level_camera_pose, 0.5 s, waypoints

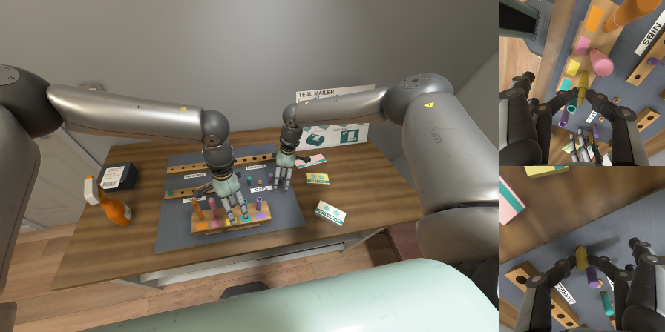R 146 647 479, -1 100 -4, -17 -4 -98, 13, tips 0 -16 144, 23 77 145, 0 14 146, -23 78 145. L -72 554 295, 3 100 -6, -50 6 86, 8, tips 0 14 144, 23 -77 145, 0 -11 146, -23 -78 145. Base. Camera 711, 0 78 63, 100 0 0
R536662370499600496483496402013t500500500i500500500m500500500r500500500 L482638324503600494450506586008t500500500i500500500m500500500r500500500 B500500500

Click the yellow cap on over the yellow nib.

R536657370499600496483496402000t500513494m500480490 L482640324503600494450506586014t500505500i500499500m500495500r500499500
